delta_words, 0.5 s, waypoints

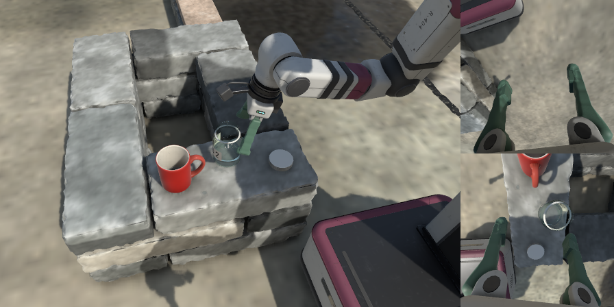R 47 562 542, -26 97 0, 2 0 100, 100. L 167 537 -5, 0 100 0, 25 0 -97, 100. Camera 1009, 2 76 64, 100 -3 0

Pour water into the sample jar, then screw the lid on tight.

R right 98 down 34 away 28 tipnear 1 cw 3 tipright 15
